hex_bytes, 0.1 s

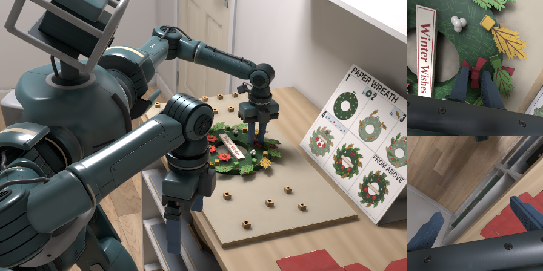R -10 629 790, 0 100 0, 30 0 96, 110. L 187 886 1535, -1 100 0, 94 1 35, 22. Base. Camera 1778, 2 50 87, 100 -3 0

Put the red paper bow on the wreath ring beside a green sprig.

8008008008008008000008197F878C7FF8017E4C3F800800800
